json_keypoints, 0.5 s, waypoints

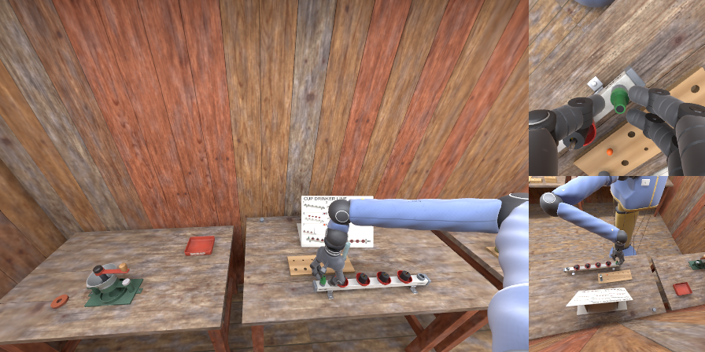R 526 -393 105, -1 0 -100, 82 57 -1, 26, tips 0 -26 176, 15 23 178, -15 23 178. Base. Camera 144 -30 884, 85 -20 -50, -23 -97 0
{"arm": {"points": [527.2, -392.5, 225.0, 507.0, -405.8, 105.2, 544.8, -379.4, 104.8], "thumb": [0.0, -25.9, 176.4], "index": [15.2, 22.6, 177.9], "middle": [-15.2, 22.9, 177.9]}, "base": [0.0, 0.0, 0.000]}

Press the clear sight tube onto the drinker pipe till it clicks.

{"arm": {"points": [529.4, -397.7, 254.7, 500.9, -417.7, 135.0, 555.6, -377.4, 134.5], "thumb": [0.0, -35.9, 176.1], "index": [15.2, 34.7, 177.7], "middle": [-15.2, 34.4, 177.9]}}
